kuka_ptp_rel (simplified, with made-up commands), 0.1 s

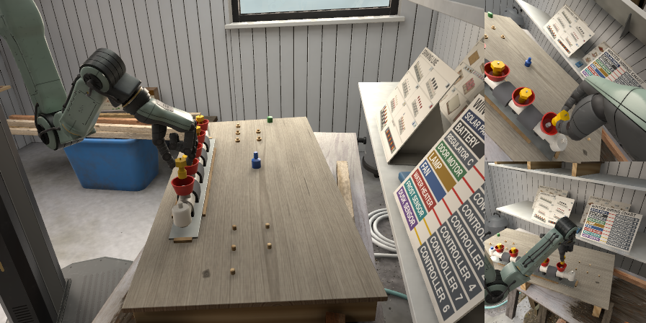R joints 54 6 123 29 -101 -39, 420 -286 888, 1 -1 -100, 100 -5 1, 9, tips 20 37 148, 21 75 150, 8 53 76, -14 51 68. Torso joints 619. Base. Camera 396 -1098 1264, 19 88 -44, 97 -24 -7

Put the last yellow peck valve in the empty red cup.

PTP_REL {A1 -0.02, A2 -0.03, A3 0.07, A4 -0.01, A5 -0.01, A6 0.02}
GRIP(0.0)
